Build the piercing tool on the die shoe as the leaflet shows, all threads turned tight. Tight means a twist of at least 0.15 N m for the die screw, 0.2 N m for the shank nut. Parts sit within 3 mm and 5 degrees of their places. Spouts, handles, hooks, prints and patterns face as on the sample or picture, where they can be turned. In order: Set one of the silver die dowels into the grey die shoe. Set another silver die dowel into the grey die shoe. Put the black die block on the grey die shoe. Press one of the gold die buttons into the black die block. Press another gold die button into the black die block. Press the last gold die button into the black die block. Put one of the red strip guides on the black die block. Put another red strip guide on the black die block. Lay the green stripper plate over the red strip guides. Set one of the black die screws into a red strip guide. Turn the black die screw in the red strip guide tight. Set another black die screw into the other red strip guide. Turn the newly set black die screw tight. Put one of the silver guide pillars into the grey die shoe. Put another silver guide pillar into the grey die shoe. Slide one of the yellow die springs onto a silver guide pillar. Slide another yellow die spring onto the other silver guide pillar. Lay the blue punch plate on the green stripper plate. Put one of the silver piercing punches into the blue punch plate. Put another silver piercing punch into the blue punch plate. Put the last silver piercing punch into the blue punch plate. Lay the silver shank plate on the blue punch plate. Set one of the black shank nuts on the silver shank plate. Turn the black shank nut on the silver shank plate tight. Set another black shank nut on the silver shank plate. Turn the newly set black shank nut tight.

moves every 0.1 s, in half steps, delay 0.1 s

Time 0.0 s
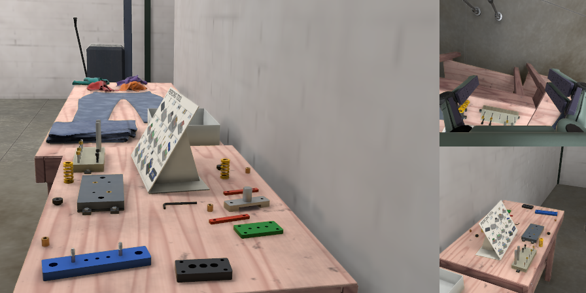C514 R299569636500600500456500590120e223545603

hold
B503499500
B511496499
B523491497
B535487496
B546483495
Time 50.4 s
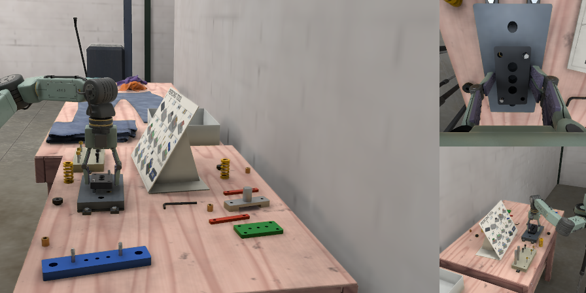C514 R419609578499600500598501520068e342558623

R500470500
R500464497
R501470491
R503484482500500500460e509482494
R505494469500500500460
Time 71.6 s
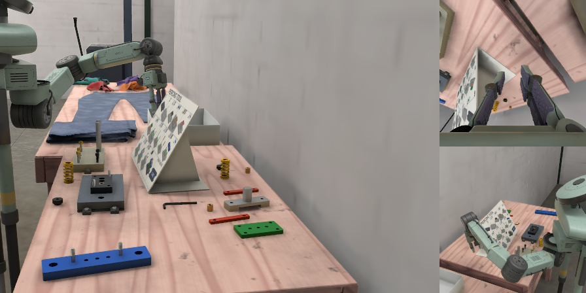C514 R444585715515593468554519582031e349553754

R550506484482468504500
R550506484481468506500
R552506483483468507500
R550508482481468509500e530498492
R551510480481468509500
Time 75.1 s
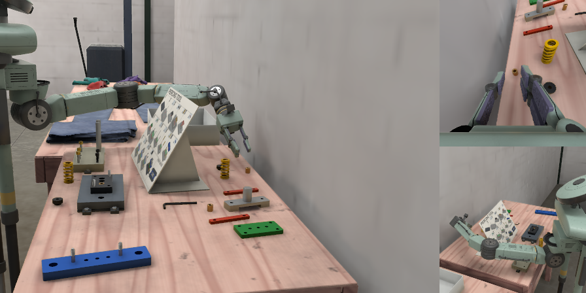C514 R522604654535560428407518469031e412572721

R520504465487480522500
R512514477488484516500e512514486
R506520487493490510500e509524494
R502522494
R501518498
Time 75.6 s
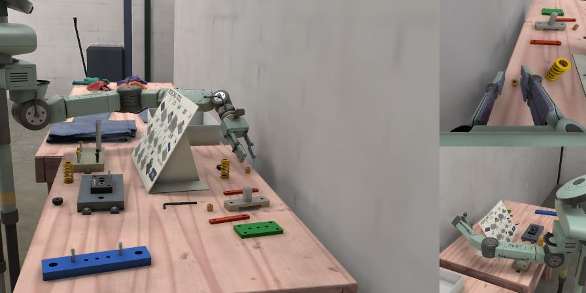C514 R526608648536558427410500455031e416575715

R500512500500500500500
hold
R500502500
R500502500
hold
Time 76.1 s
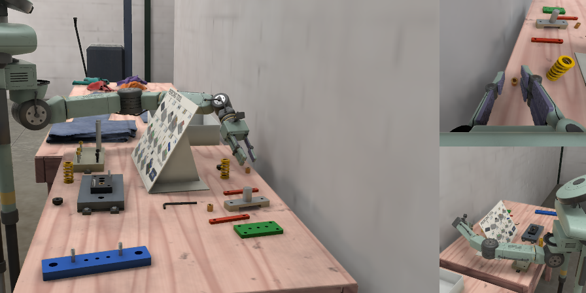C514 R526610648536558427410500455031e416577715

hold
hold
R498504496
R499508492
R499518492
R500522493
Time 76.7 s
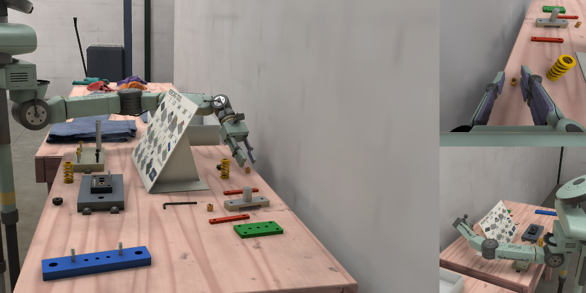C514 R525611647536558427410500455031e416577715

R500520497
R500514500
hold
R500502500
hold
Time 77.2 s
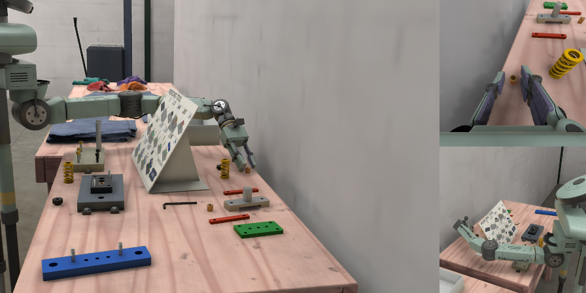C514 R525615646536558427410500455031e416580715

R500500500500500500480
hold
hold
hold
hold
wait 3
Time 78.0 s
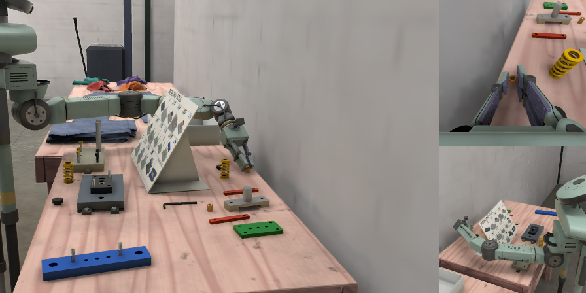C514 R525615646536558427411500455015e416580715

hold
hold
R499500502
R497498505
R493496510
R488494516
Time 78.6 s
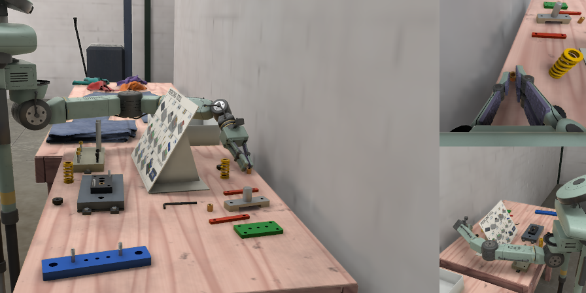C514 R525615646536558427410500455011e416580716

R484494526
R480494535
R475496541e472490536
R470498550
R466500554
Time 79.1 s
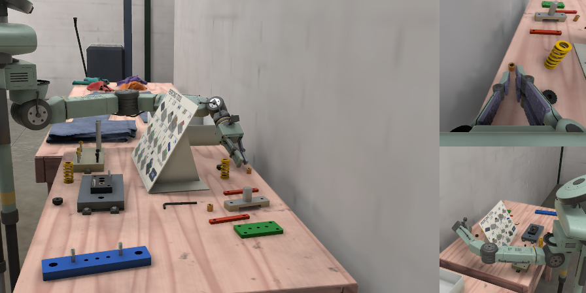C514 R521613654537558427411500455011e411579723

R465498559
R463500559
R463500559
R463500559e461502538
R464500560e457498536
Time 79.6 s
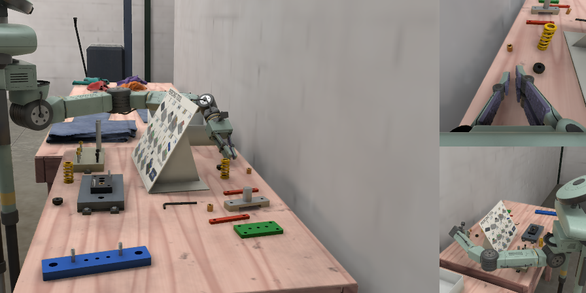C514 R511613669537558427411500455011e401579734

R464500560e462498532
R463500559
R464500558
R464500558
R468502551
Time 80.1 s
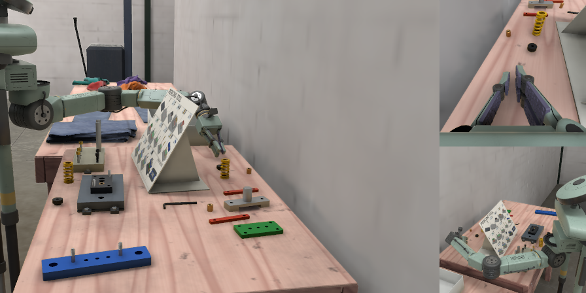C514 R502613684537558427411500455011e390580743

R473506545e473502517
R477508535e478500514
R482506529
R487506522
R492502514
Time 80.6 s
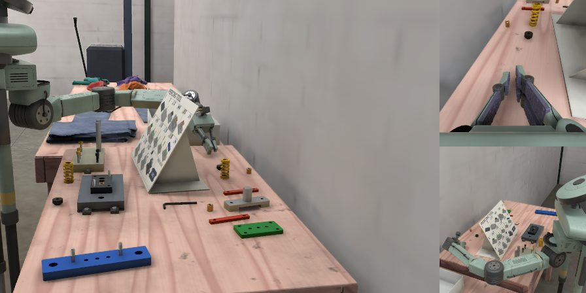C514 R495615695536558427411500455011e383581748

R496502509500500500519
hold
hold
hold
hold
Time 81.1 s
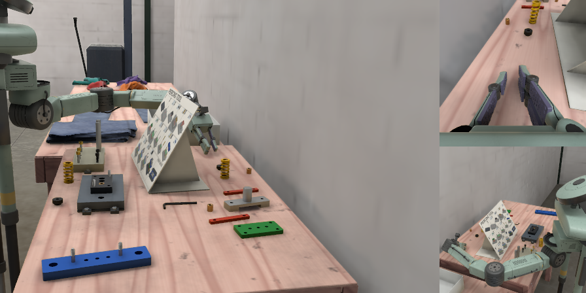C514 R494615698536558427411500455027e382582748

hold
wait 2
R500490500
R500480500500500500497
R500466500502500501500
R501460498503500502500
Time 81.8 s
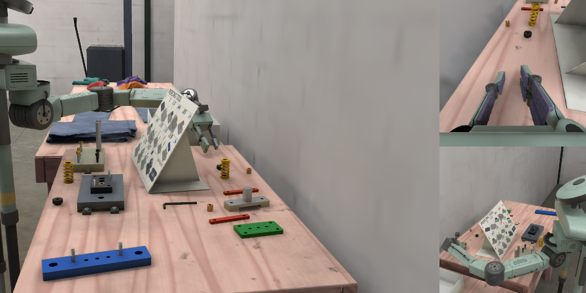C514 R494612697536558427410500455028e382581748

R501468498510500507500
R501486498519498511500e515444486
R501498498526498516500e522434479
R501500496529498518500
R501502496532498520500
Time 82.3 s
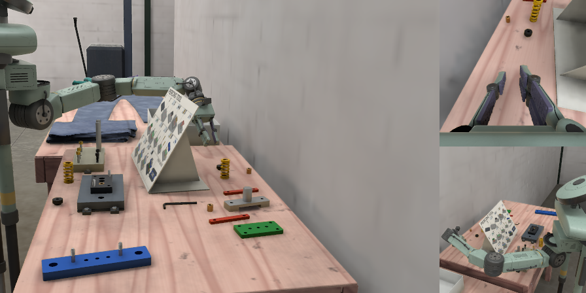C514 R494607697531571437411498454027e385569746

R502504497532498520500
R502502497533498519500
R502502497533498519500
R502500497533498519500
R502500497533496519500e541476453
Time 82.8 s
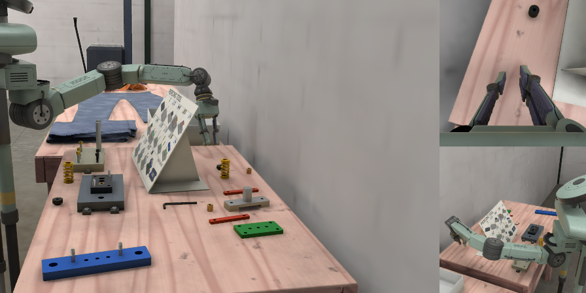C514 R495608696518590461412497452027e394556736

R502502497532496518500
R502502497532498518500e543490450
R501500498530498516500
R501500498527498514500e536498457
R500504500519498511500
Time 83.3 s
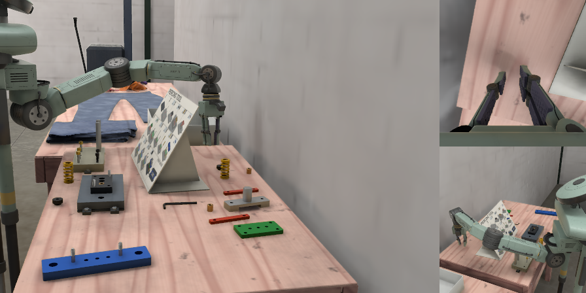C514 R495608696504599488414497449027e404551723

R500510500511498505500
R500512500
R500512500502500501500
R500510500
R500508500
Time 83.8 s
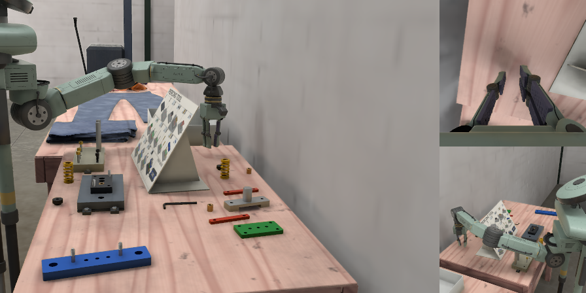C514 R495610696499600495415497448027e407552719

hold
hold
hold
R506492492495500497503
R512484484490502493500
R520480468481502489500
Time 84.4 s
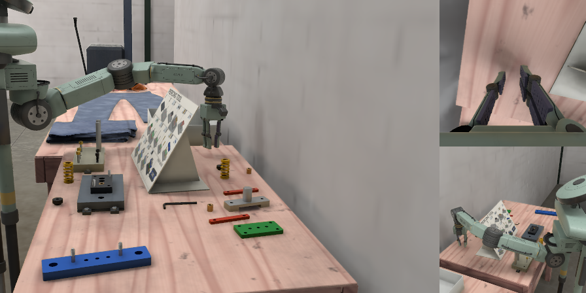C514 R496611695500600494415497448028e407552719

R529484452472502485500
R542486434466504483500e505524503
R549488424467504481500e513524495
R551488414467502481500e517530490
R553492412465502480500e519538491
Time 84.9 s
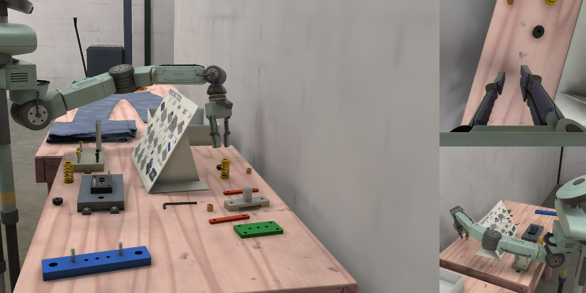C514 R505606679514594468413496451030e409557720

R555496412465502480500e518544488
R557498413466502478500e523546485
R554500413466502478500e522550483
R550500420466502478500e518550486
R543500433466502478500
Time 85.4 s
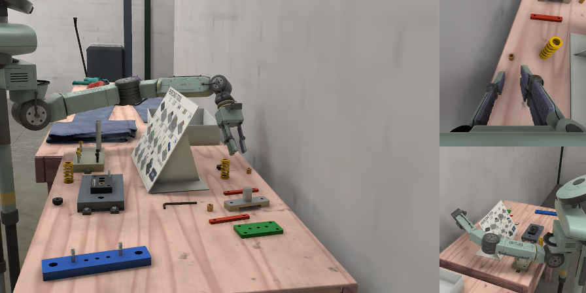C514 R519605657528576442411497454030e415567715

R535502444470502481500
R524512463477502484500
R513520478485500490500
R507522490
R502518497
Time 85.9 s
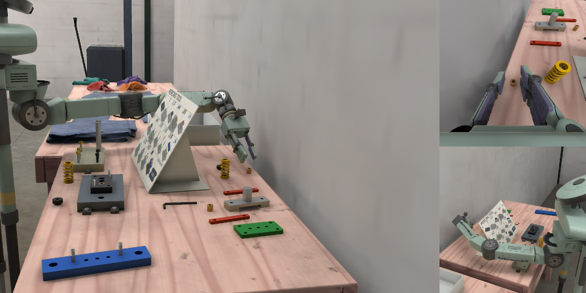C514 R526608646536559427410500456030e417580714

R500512500
R500508500
hold
hold
hold
R498500499
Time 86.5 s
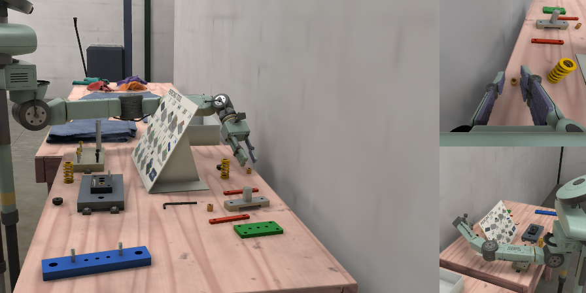C514 R526610646536559427410500455030e417582714

hold
Re496452502
Re496434499
Re499438494
Re499456492
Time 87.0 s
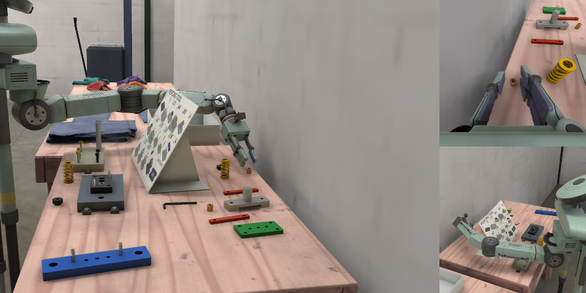C514 R526610646536559427410500455030e417574714

Re498456489
Re499462487
R500500500
hold
hold
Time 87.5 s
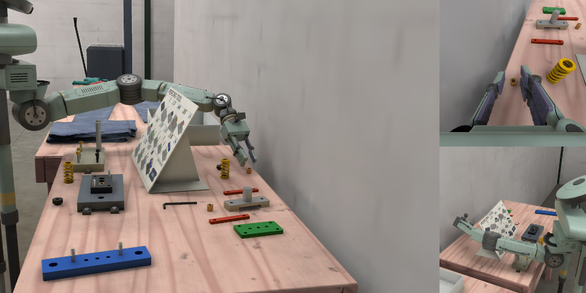C514 R526610646536558427410500455030e416565711

hold
R498504496498500499500
R496510495
R498518496
R500522497e501520506
R500520497e501522506
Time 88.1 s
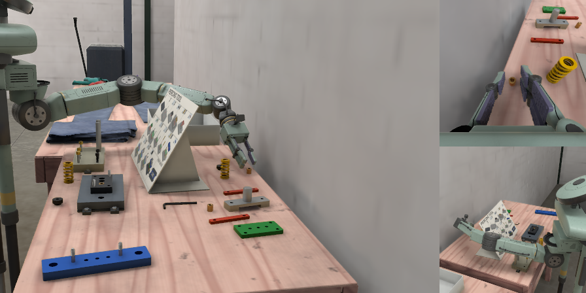C514 R526611645536558427410500456030e416566712

R500514500e502518504
hold
hold
hold
R500500500500500500481
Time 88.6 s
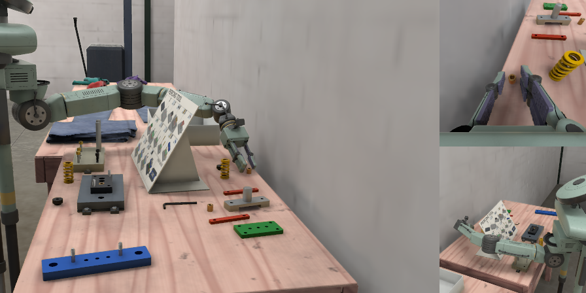C514 R526615645536558427410500456030e417570713

hold
hold
hold
hold
hold
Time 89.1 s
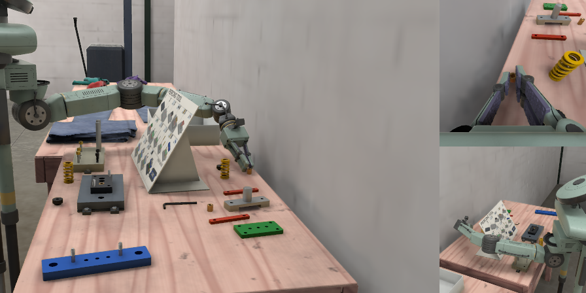C514 R526615645536558427410500455011e417570713

R499500502
R497500505
R495498511e494508513
R490496517e490512520
R490496517
R493498510
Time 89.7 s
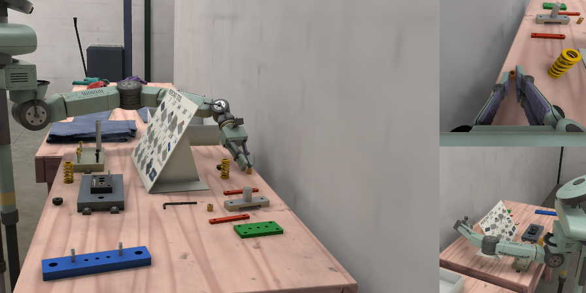C514 R524615647536558427410500456011e415571715

hold
R500500500
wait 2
R500500500500502500517
hold
R500500500500500500500
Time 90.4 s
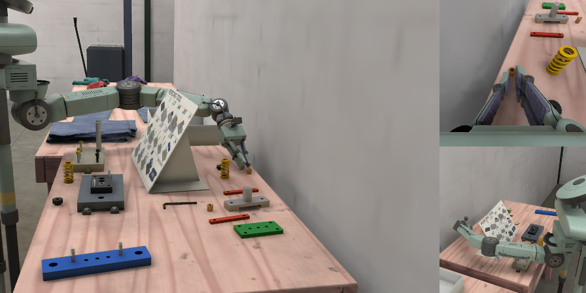C514 R524614648536558427410500456011e415572717

hold
hold
hold
hold
R503500495
R506500492
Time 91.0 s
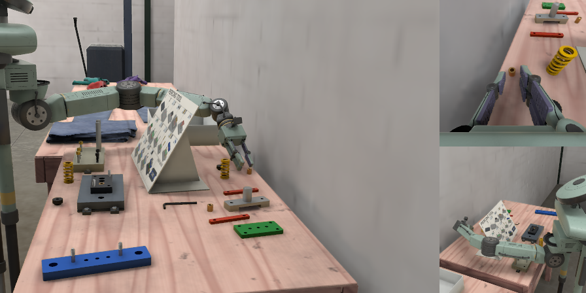C514 R524614648536558427410500456028e415572717

R505500489
R507500490
R507500490e510510490
R506500487e506512492
R505502489e505512493
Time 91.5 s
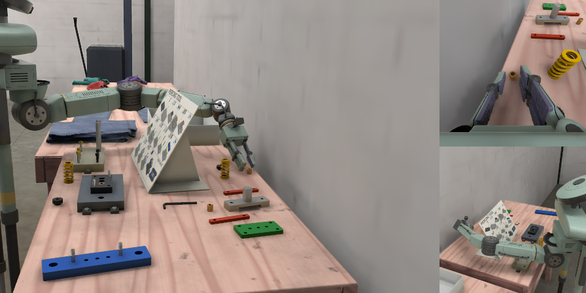C514 R525614646536558427410500456028e416572714

R507500490
R505502493
R502502497
R500504500e500516503
R500504500e500518503
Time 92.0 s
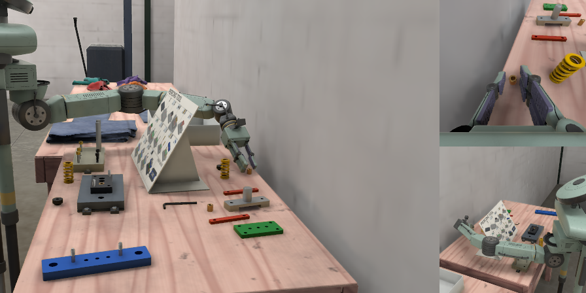C514 R526615644536558427410500456028e417574713

R500504500e502514501
R500504500e499510502
R500504500e499510502
Re499512502
R500506500
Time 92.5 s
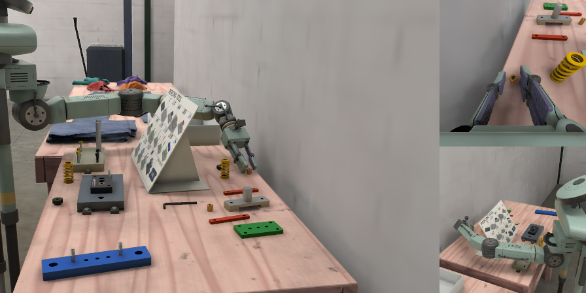C514 R526615644536558427410500456028e417578713

R500508500
R500500500
hold
hold
hold
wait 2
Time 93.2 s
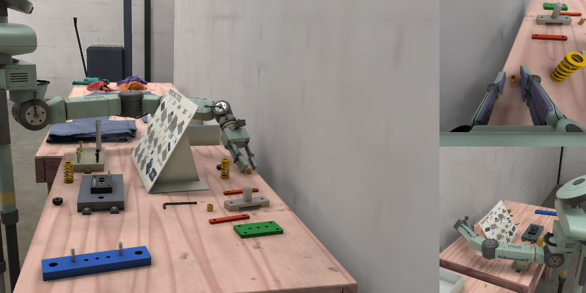C514 R526615644536558427410500456028e417579713

R501500496
R502500494
R502500494
hold
hold
R500500500500500500484
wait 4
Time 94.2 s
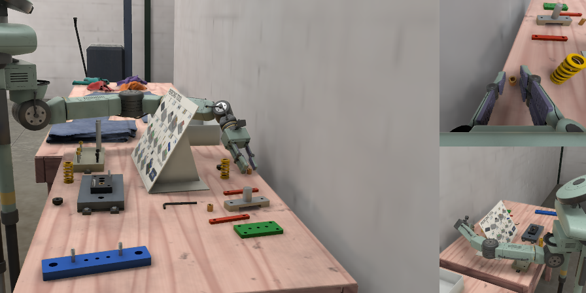C514 R527615643536558427410500456028e418579713

hold
hold
hold
R500496500
R500492500500500500495
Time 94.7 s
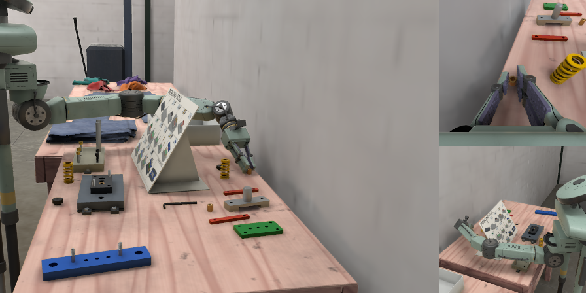C514 R527615643536558427410500456015e418579713

R500490500
R500494500
hold
hold
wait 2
R498500503
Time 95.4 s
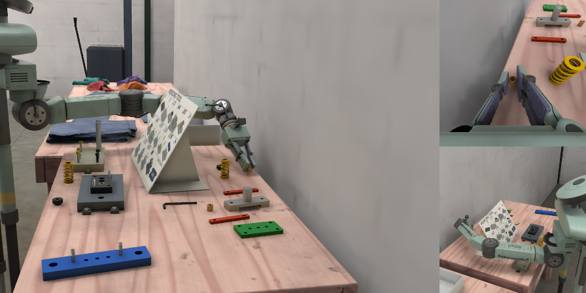C514 R527614643536558427410500456015e418578712

R495500507
R491498516
R487498522
R482500532
R478500538
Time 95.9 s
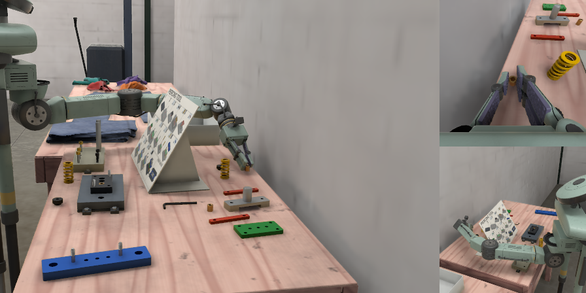C514 R524614647536558427410500456015e416578716

R472500546
R466500554e468492546
R464500560
R464500560
R464500560
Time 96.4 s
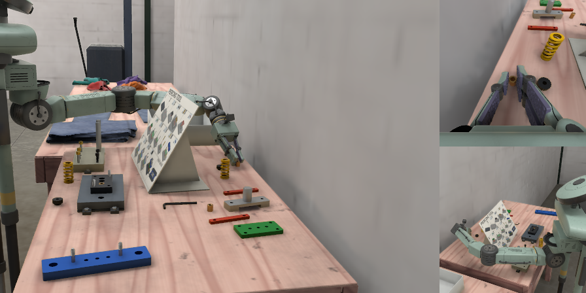C514 R517614660536558427410500456015e408577727

R463502562
R463500562
R463500562e459498537
R463500559e458494534
R461500561
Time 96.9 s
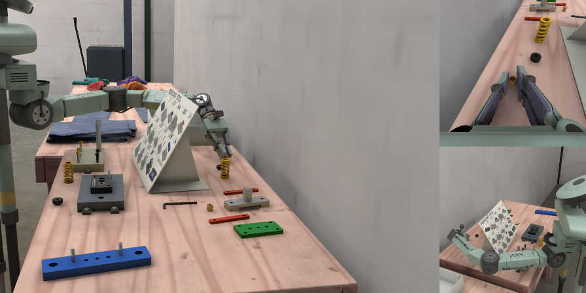C514 R507614676536558427410500456015e397578737

R463500562
R464498560
R464500560
R467502557e465498522
R470504550e467498518
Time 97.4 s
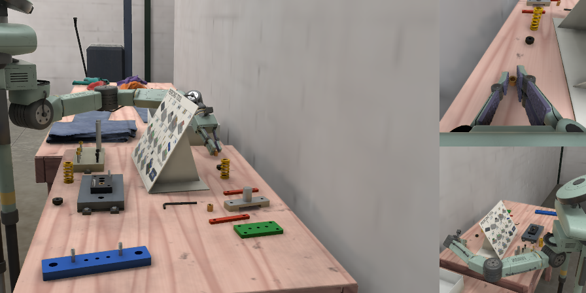C514 R498614692536558427410500456015e387579745

R475506541
R478506534
R485504528
R490504517
R495504511
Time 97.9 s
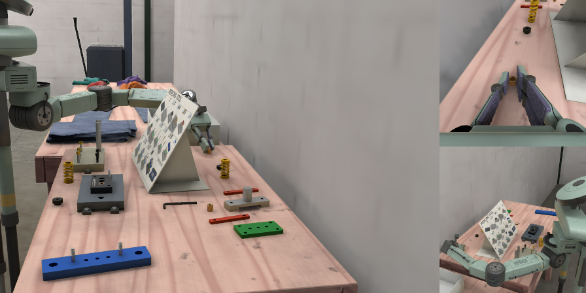C514 R492615701536558427410500456015e380580749

R497502505
R499500502500500500515
hold
hold
hold
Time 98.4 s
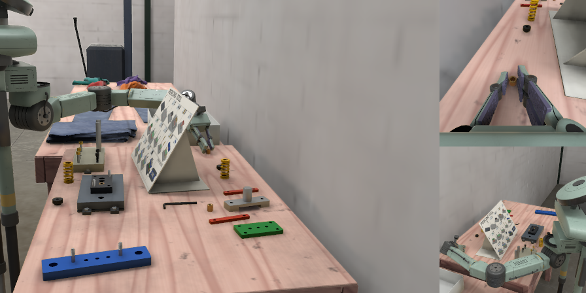C514 R491615702536558427410500456022e379581750

hold
hold
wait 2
R500490500
R500478500500500500497e503498500
R500464500502500501500
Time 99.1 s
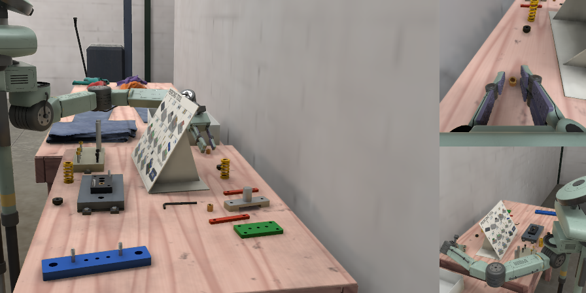C514 R491615702536558427410500456030e379580750

R500462500506500502500
R501472498514500505500
R501486498521502508500
R501496498528502513500
R501502498534502514500
